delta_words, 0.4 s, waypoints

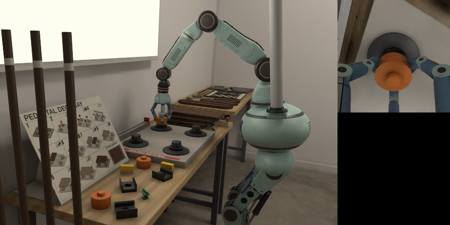R -19 415 1672, 0 100 0, 90 0 -43, 52, tips 0 -34 146, 29 16 147, -29 17 146. Base. Camera 499, 1 22 98, 100 -5 0

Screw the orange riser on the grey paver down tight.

R right 0 cw 40 close 15t500514496i484491494m517489494 B500500500
